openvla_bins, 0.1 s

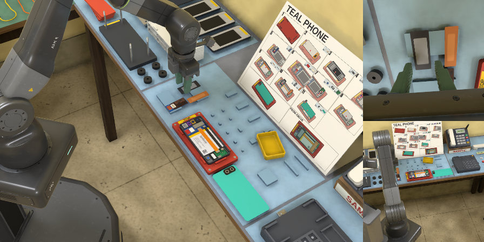R 5 -114 1486, 0 65 76, 51 65 -56, 38. Base. Camera 1087, 0 -65 -76

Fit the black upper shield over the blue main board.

128 130 131 128 128 126 88 128 128 128
